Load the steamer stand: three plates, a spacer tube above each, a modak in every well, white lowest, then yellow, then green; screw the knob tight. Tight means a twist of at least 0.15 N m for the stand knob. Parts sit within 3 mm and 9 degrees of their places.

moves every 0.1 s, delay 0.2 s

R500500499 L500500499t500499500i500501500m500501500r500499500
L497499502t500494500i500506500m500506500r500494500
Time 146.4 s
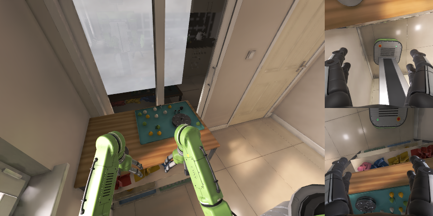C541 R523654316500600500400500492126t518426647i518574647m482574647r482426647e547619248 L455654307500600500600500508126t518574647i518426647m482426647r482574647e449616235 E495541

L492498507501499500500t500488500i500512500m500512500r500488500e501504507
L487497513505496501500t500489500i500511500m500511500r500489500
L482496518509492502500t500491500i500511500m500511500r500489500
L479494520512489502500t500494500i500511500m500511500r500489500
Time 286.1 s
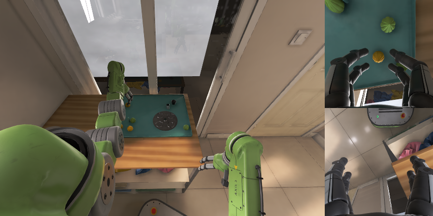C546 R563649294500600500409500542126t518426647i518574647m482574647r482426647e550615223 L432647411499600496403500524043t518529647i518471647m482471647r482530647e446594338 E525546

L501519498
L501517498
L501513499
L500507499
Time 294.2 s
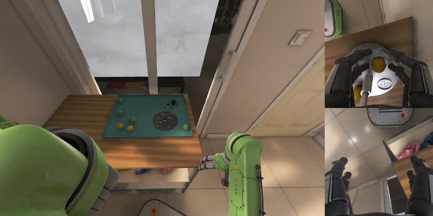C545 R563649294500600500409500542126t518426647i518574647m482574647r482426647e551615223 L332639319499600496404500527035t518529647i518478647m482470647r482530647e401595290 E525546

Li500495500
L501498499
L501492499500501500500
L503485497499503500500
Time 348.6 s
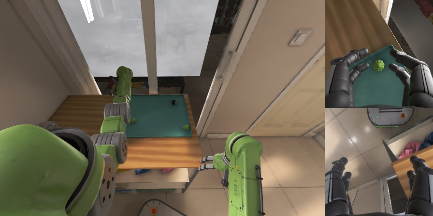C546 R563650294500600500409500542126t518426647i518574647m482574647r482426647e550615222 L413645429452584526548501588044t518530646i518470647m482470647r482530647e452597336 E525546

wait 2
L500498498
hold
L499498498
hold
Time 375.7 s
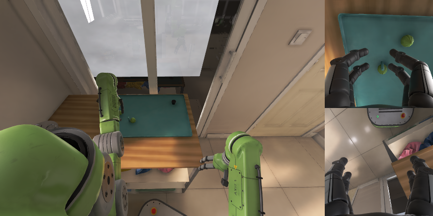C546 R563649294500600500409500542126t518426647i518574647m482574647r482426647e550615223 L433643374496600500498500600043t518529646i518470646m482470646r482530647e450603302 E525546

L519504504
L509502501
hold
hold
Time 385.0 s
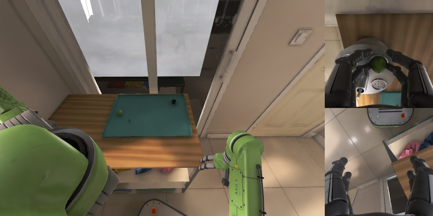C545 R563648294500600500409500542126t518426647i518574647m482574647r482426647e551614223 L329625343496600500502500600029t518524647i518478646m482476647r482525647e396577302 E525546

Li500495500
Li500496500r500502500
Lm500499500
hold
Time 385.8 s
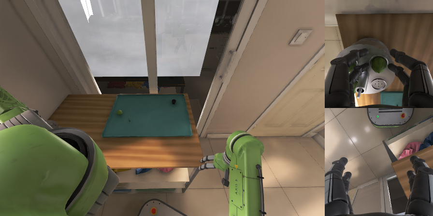C545 R563648294500600500409500542126t518426647i518574647m482574647r482426647e551614223 L329625343496600500502500600043t518530647i518471647m482471647r482529647e396577302 E525546

L518468508
L530479515500498500500
L541496522500496501500
L546509524500493502500
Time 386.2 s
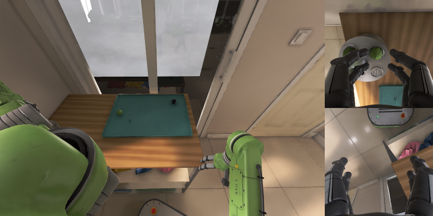C545 R563648294500600500409500542126t518426647i518574647m482574647r482426647e551614223 L334614345496600500502500600043t518530647i518470647m482471647r482529647e398571303 E525546

L546515524499489504500e531531509
L546518523499487505500e531531510
L546518523499487505500e531524509
L546517522499487504500
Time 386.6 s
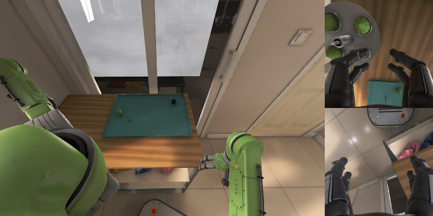C546 R563648294500600500409500542126t518426647i518574647m482574647r482426647e551614223 L352618356490600499489500599043t518530647i518470647m482471647r482529647e410580306 E525546

L546516522498486504500
L545516522498486505500e527511511
L545516523498487505500
L545517523498487505500
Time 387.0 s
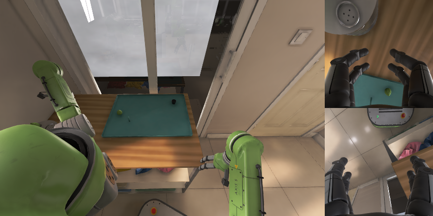C545 R563649294500600500409500542126t518426647i518574647m482574647r482426647e551614223 L372626366483598495469500595043t518530647i518470647m482471647r482529647e423590310 E525546

L545517523498487504500
L545516523497487504500
L545515523497487504500e521498519
L545516523497487504500e521496520
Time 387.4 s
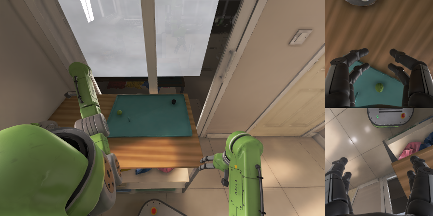C546 R563649294500600500409500542126t518426647i518574647m482574647r482426647e551614223 L391633376478597487451500587043t518530647i518470647m482471647r482529647e434594316 E525546

L544516522497488504500
L541515521498488504500
L538513520498489504500
L528509514499493502500
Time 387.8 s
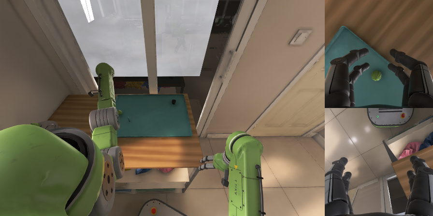C546 R563649294500600500409500542126t518426647i518574647m482574647r482426647e550614223 L409641386475594477435501576043t518530647i518470647m482471647r482529647e443594325 E525546

L518505508500496501500
L508501503
L503499500
hold
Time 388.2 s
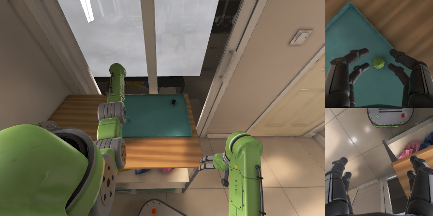C546 R563649294500600500409500542126t518426647i518574647m482574647r482426647e550614222 L420645392474592473428500569043t518530647i518470647m482471647r482529647e448592332 E525546

hold
hold
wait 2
L499499498
hold
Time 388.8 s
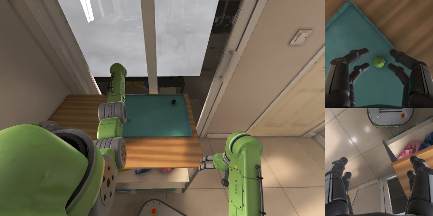C546 R563649294500600500409500542126t518426647i518574647m482574647r482426647e550614223 L420645392474593473428500569043t518530647i518470647m482471647r482529647e449593333 E525546

hold
hold
L501505499
L501511499
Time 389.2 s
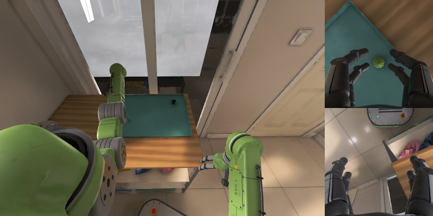C546 R563649294500600500409500542126t518426647i518574647m482574647r482426647e550614223 L420645392474593473428500569043t518530647i518470647m482471647r482529647e449593333 E525546

L501517499
L500519499
L500518499
L500514498500500500500
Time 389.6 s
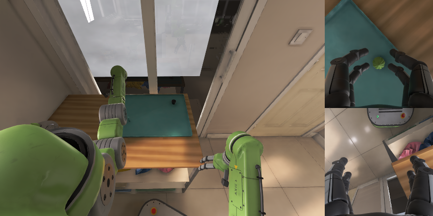C546 R563649294500600500409500542126t518426647i518574647m482574647r482426647e550614223 L420650392474593473428500569043t518530647i518470647m482471647r482529647e449596333 E525546

L501507498
hold
hold
hold
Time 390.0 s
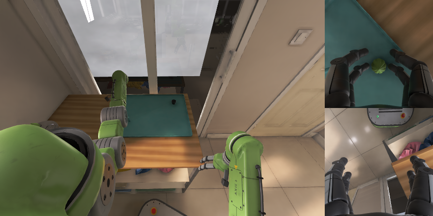C546 R563649294500600500409500542126t518426647i518574647m482574647r482426647e550614223 L420656392474593472428500569043t518530647i518470647m482471647r482529647e449599333 E525546

L500499499t500494500i500506500m500506500r500495500
L500500499i500511500
Lt500494500i500505500m500506500r500495500
Lt500494500i500505500m500506500r500495500
Li500503500m500502500r500495500
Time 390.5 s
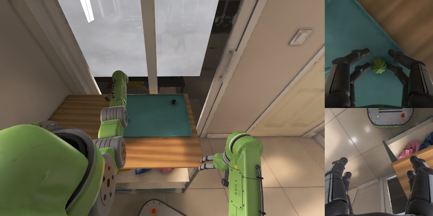C546 R563649294500600500409500542126t518426647i518574647m482574647r482426647e550614223 L420656392474593473428500569034t518525647i518475647m482475647r482526647e449599333 E525546

Lt500498499i500504499m500505498r500496499
Lt500496498i500508497m500511496r500490497
Lt500492496i500513495m500517494r500484494
Lt500492497i500513495m500518494r500483494
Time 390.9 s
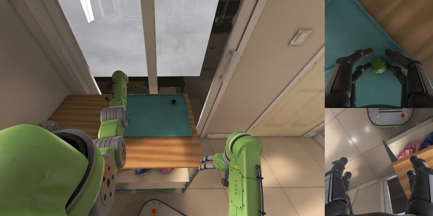C546 R563649294500600500409500542126t518426647i518574647m482574647r482426647e550614223 L420656392474593473428500569023t518519647i518481646m482477647r482524647e449599333 E525546

Li500508497
hold
Lt500508503i500487505m500503500r500496500
L500497499m500504500r500495500
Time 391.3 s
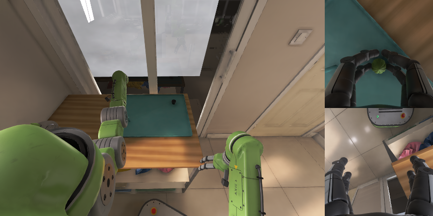C546 R563649294500600500409500542126t518426647i518574647m482574647r482426647e550614223 L420656392474593473428500569001t518511643i518494641m482478646r482523646e449599333 E525546

L500492499t500506503r500494500
L500485498m500506499r500493499
L496473494m500507499r500492499
L490463490500501500500m500508498r500492498
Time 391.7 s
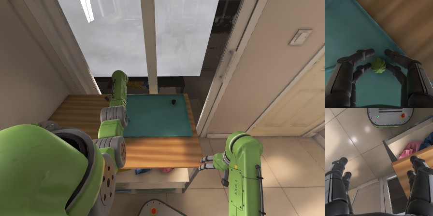C546 R563649294500600500409500542126t518426647i518574647m482574647r482426647e550614223 L420655392474593473428500569020t518519646i518483646m482477648r482523648e449599333 E525546

L481462484m500509498r500491498
L471467477m500510498
L464475472m500511497r500490497
L461481470m500511497r500489497
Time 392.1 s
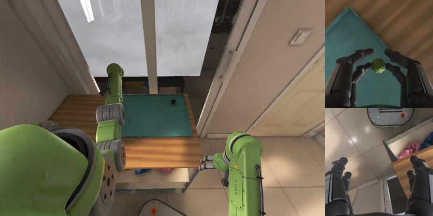C546 R563649294500600500409500542126t518426647i518574647m482574647r482426647e550614223 L415642389474593474429500570022t518519647i518481646m482477648r482523648e446593330 E525546

L461485469499501500500m500512496r500489496
L461485469m500513496r500488496
L460485469
L460485469m500514496r500487496
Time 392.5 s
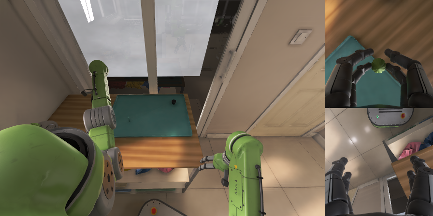C546 R563649294500600500409500542126t518426647i518574647m482574647r482426647e551614223 L399634377474593474429500571022t518519647i518481646m482477648r482522648e440589321 E525546

L461485470m500514495r500486495
L461485470499501501500m500515495
L461485469r500485495
L462485470m500516495
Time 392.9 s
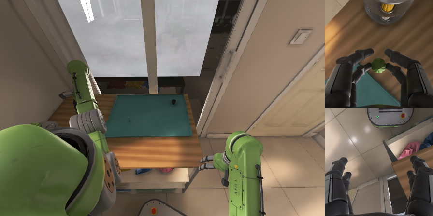C546 R563649294500600500409500542126t518426647i518574647m482574647r482426647e551614223 L382628365474593474430500571022t518519647i518481646m482477648r482522648e433587314 E525546

L462486470500500500500m500517494r500484494
L461485470r500483494
L463486471m500518494
L467487474m500518493r500482494e482499493
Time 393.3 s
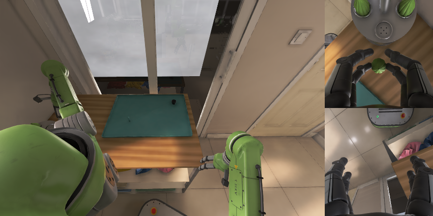C546 R563649294500600500409500542126t518426647i518574647m482574647r482426647e551614223 L365622352473593474430500572022t518519647i518481646m482478648r482522647e426584308 E525546

L476490480m500519493
L485493487r500481494
L494496494m500520493r500480493
L499498497m500520493
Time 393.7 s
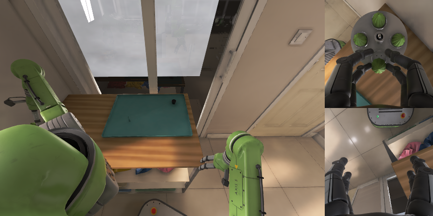C545 R563648294500600500409500542126t518426647i518574647m482574647r482426647e551614223 L351616342474593474430501572022t518519647i518481646m482478647r482522647e419582305 E525546

Lm500521492
Lr500479492
L500500499m500522492r500478492
L501504499m500522492
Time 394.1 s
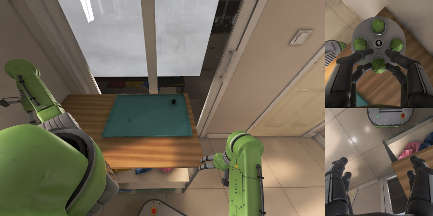C546 R563649294500600500409500542126t518426647i518574647m482574647r482426647e551614223 L349616340473593474430500572022t518519647i518481646m482478647r482522647e418582305 E525546

L501508498m500523491r500477491
L501512498
L501514498r500476491
L501513499m500524490
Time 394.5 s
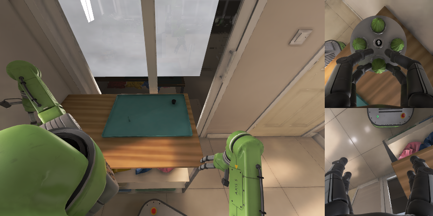C545 R563648294500600500409500542126t518426647i518574647m482574647r482426647e551614223 L349618340473593474430500572022t518519647i518481646m482478647r482522647e418584305 E525546

L501511499m500525490r500475490
L500505499501500501500
Lr500474490
Lm500526489
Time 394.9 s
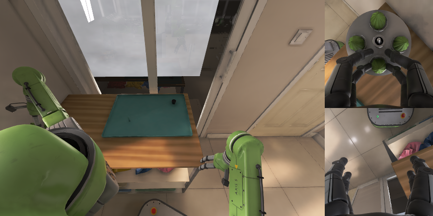C546 R563648294500600500409500542126t518426647i518574647m482574647r482426647e551614223 L349624340473593474430500572022t518519647i518481646m482478647r482522647e418588304 E525546

Lr500473489
Lt500506500i500495501m500503499r500496499
Li500495500m500496500r500504500
Lt500506500
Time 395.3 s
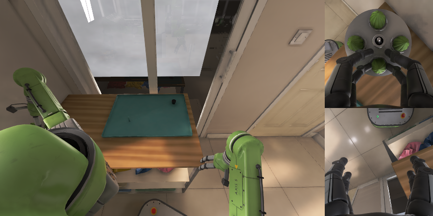C545 R563649294500600500409500542126t518426647i518574647m482574647r482426647e551614223 L349624340473593474430499572022t518519647i518481646m482478647r482522647e418589304 E525546

L501499498t500506500i500496500m500497499r500503499
Li500495501m500496500r500504500
Li500495500m500495500
Li500496500m500493501
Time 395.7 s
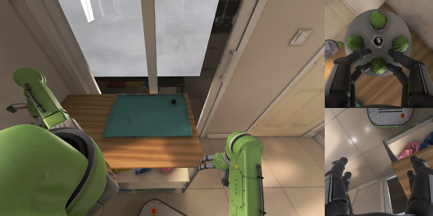C545 R563648294500600500409500542126t518426647i518574647m482574647r482426647e551614223 L349624340473593474430499572034t518527647i518476646m482475647r482526647e419589304 E525546

hold
Lm500499500
hold
hold
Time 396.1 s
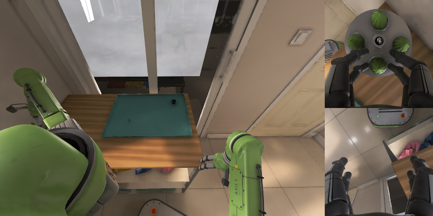C545 R563648294500600500409500542126t518426647i518574647m482574647r482426647e551614223 L349624340473593474430499572042t518529647i518471647m482469647r482529647e419589304 E525546

L500498499t500494500i500506500m500506500r500494500
Li500510500m500511500
Lt500494500i500505500m500506500r500494500
Lt500494500i500505500m500501500r500494500
Lt500497499i500503499m500504498r500494498
Lt500495498i500509497m500511497r500489496
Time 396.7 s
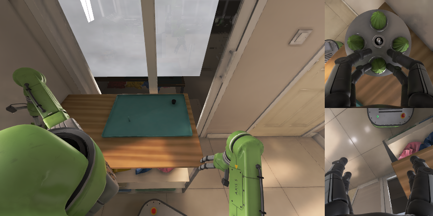C545 R563648294500600500409500542126t518426647i518574647m482574647r482426647e551614223 L349624340473593474430499572029t518523647i518478647m482476647r482524647e418589304 E525546

Lt500492496i500514495m500518494r500484494
Lt500492497i500512495m500518494r500484494
Li500507497
Li500502499
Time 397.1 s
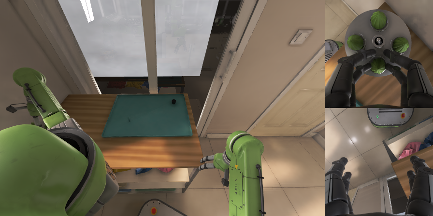C545 R563648294500600500409500542126t518426647i518574647m482574647r482426647e551614223 L349624340473593474430499572009t518514644i518489643m482477646r482521646e418589304 E525546

Lt500501500
Lt500501500
hold
L500500499
L500501499
L500501499
L500500500
hold
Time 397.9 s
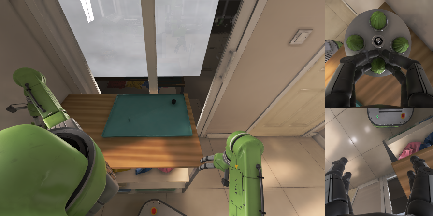C545 R563648294500600500409500542126t518426647i518574647m482574647r482426647e551614223 L349624340473593474430499572003t518512643i518493641m482477646r482521646e418589304 E525546

hold
L500496499
L500493499
L500493498500500500500
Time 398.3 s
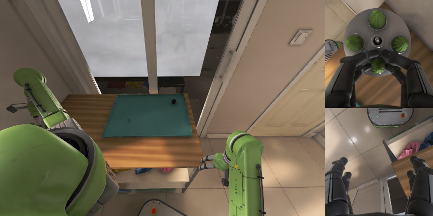C545 R563648294500600500409500542126t518426647i518574647m482574647r482426647e551614223 L349624341473593474430499572003t518512643i518493641m482477646r482521646e418589304 E525546

hold
L502498498
L503499497
hold
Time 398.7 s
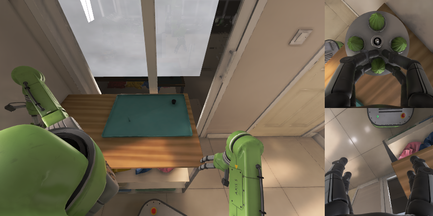C546 R563648294500600500409500542126t518426647i518574647m482574647r482426647e551614223 L349622340473593474430500572003t518512643i518493641m482477646r482521646e418588304 E525546

L501500498
L500502499
L500503499
hold
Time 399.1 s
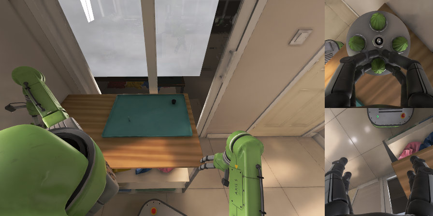C545 R563648294500600500409500542126t518426647i518574647m482574647r482426647e551614223 L349623340473593474430500572003t518512643i518493641m482477646r482521646e418588304 E525546

hold
hold
Lt500512504i500493503m500496500r500504500
Lr500503500
Lt500510502i500493502r500503499
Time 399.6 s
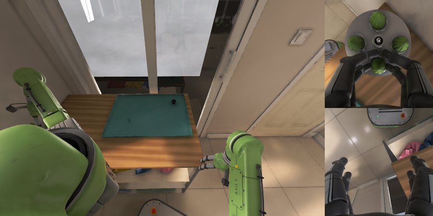C545 R563648294500600500409500542126t518426647i518574647m482574647r482426647e551614223 L349624340473593474430500572003t518512643i518493641m482477646r482521646e418589304 E525546

Lt500508500i500493502m500496500r500503499
Li500493502r500505500
Li500493502m500498500r500505501
Li500494501r500503501
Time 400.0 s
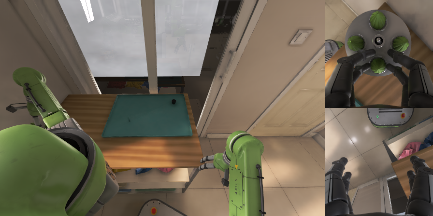C545 R563648294500600500409500542126t518426647i518574647m482574647r482426647e551614223 L349624340473593474430500572025t518526646i518485644m482473646r482525646e418589304 E525546

Li500494501
Li500494500
Li500495500
Li500495500
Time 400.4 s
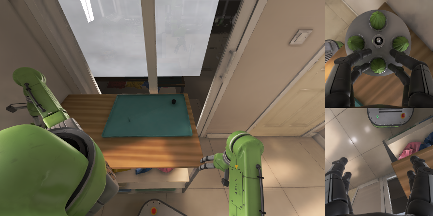C545 R563648294500600500409500542126t518426647i518574647m482574647r482426647e551614223 L349624340473593474430500572036t518529646i518477646m482471646r482529647e418589304 E525546

hold
L501498498t500498500i500502500m500502500r500497500
L501492499t500496500i500504500m500505500r500495500
L504486501t500496500
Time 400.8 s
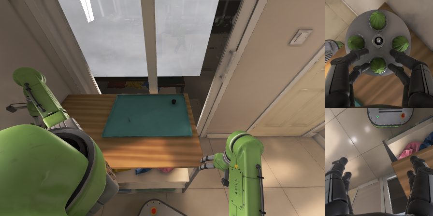C545 R563648294500600500409500542126t518426647i518574647m482574647r482426647e551614223 L349624340473593474430500572042t518529646i518471646m482471646r482529647e418589304 E525546

L515483511t500499500i500501500m500502500r500498500
L527487521500500499500t500495499i500507498m500507498r500493498
L535496529502497497500t500499500i500501500m500501500r500498500
L538507531504493496500t500496499i500506499m500507498r500493498
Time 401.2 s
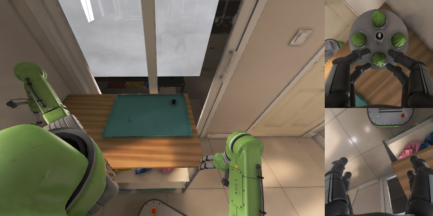C545 R563648294500600500409500542126t518426647i518574647m482574647r482426647e551614223 L354618344473593474430499572035t518526646i518475646m482475646r482525646e420585305 E525546

L534511528506489494500t500501501i500498501m500498501r500502501
L528511522509487492500i500498501r500503501
L524509519511486492500
L523508517511485493500e501505501
